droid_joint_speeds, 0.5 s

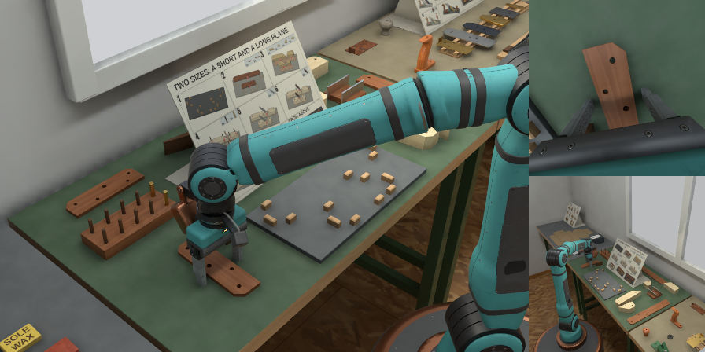R joints -14 -1 111 0 70 46, 609 137 863, 0 1 -100, 54 84 0, 84. Base. Camera 340 978 1730, 17 -79 -60, -98 -20 -1

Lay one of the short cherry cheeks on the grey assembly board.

[0.00, 0.00, 0.00, 0.00, 0.01, 0.00, 0.59, 0.000, 0.000, 0.000]
